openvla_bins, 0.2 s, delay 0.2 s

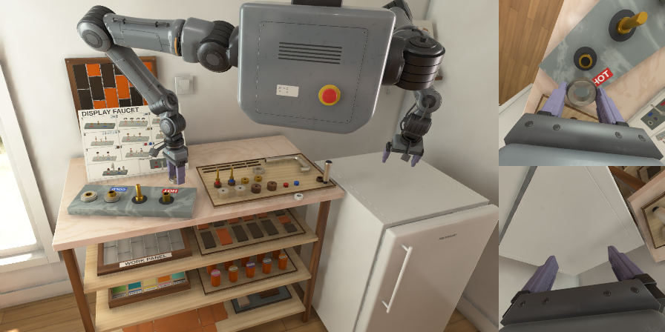R 570 -22 1293, 7 56 83, -97 -15 18, 94. L -269 41 1254, -4 88 48, -63 -39 67, 55. Base. Camera 766, 4 -88 -48

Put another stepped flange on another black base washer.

128 128 128 128 128 128 255 127 132 130 128 128 128 123 128 128 128
